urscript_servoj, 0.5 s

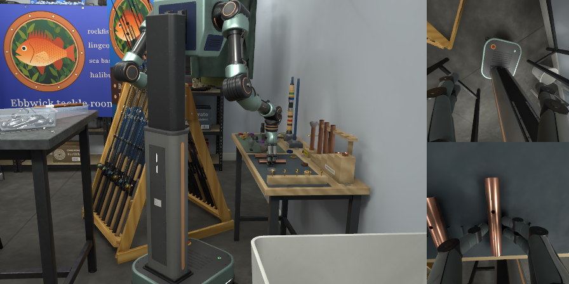R joints -25 17 97 16 -71 139, 255 -329 17, 0 0 -100, -73 -69 0, 23, tips 0 -25 146, 12 14 147, -12 16 147. L joints -46 0 126 12 -86 97, 145 191 115, -10 -20 -97, 15 -97 19, 126, tips 0 75 145, 12 -74 147, -12 -74 147. Torso joints 905. Base. Camera -1236 -1199 496, 75 62 -22, 64 -77 1
servoj([-0.4414, 0.2956, 1.6878, 0.2835, -1.2410, 2.4213]) # right
rq_move(209) # right
set_thumb([0.000, -0.025, 0.146]) # right
set_index([0.012, 0.014, 0.147]) # right
set_middle([-0.012, 0.016, 0.147]) # right
servoj([-0.7958, 0.0076, 2.1975, 0.2100, -1.5011, 1.6955]) # left
rq_move(0) # left
set_thumb([0.000, 0.075, 0.145]) # left
set_index([0.012, -0.074, 0.147]) # left
set_middle([-0.012, -0.074, 0.147]) # left
set_torso([0.905])
set_base([0.000, 0.000, 0.0000])

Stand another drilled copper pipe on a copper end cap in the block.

servoj([-0.4434, 0.2952, 1.6941, 0.2827, -1.2449, 2.4234]) # right
rq_move(252) # right
set_thumb([0.000, -0.007, 0.139]) # right
set_index([0.012, 0.002, 0.142]) # right
set_middle([-0.012, 0.000, 0.141]) # right
set_base([0.000, 0.000, -0.0001])
